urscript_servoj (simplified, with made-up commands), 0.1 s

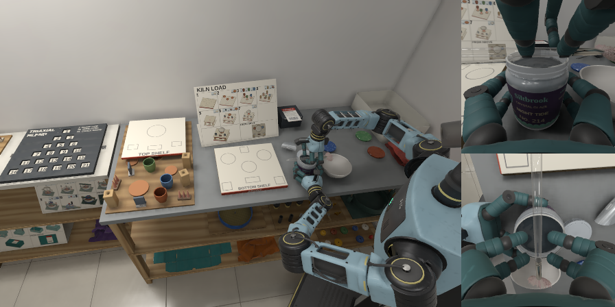R joints 63 57 -61 114 -100 102 -78, 433 -230 97, 0 1 -100, 65 -76 -1, 24, tips 19 -21 109, 19 20 109, -19 20 109, -19 -20 109. L joints 61 6 -109 91 -45 -43 -157, 435 -223 52, 59 -80 -9, -80 -59 0, 77, tips 19 45 131, 19 -48 131, -19 -48 131, -19 45 131. Torso joints 689. Base. Camera 302 613 918, 38 -58 -72, -83 -56 2
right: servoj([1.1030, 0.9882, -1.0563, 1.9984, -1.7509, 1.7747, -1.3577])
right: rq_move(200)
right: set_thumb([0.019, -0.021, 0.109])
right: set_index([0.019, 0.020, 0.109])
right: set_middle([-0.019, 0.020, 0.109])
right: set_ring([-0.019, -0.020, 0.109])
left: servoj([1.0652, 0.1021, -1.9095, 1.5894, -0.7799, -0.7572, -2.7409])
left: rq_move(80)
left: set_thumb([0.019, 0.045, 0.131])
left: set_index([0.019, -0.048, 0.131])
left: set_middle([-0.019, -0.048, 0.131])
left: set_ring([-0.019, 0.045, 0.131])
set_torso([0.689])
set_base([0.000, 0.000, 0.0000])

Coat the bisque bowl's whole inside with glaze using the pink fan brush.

right: servoj([1.0987, 0.9652, -1.0677, 1.9759, -1.7720, 1.7630, -1.3599])
right: rq_move(199)
right: set_index([0.019, 0.021, 0.109])
right: set_middle([-0.019, 0.020, 0.108])
right: set_ring([-0.019, -0.021, 0.108])
left: servoj([1.0643, 0.1010, -1.9091, 1.5873, -0.7826, -0.7566, -2.7385])
left: rq_move(113)
left: set_thumb([0.019, 0.018, 0.127])
left: set_index([0.019, -0.005, 0.123])
left: set_middle([-0.019, -0.006, 0.123])
left: set_ring([-0.019, 0.004, 0.122])
set_base([0.000, 0.000, 0.0001])
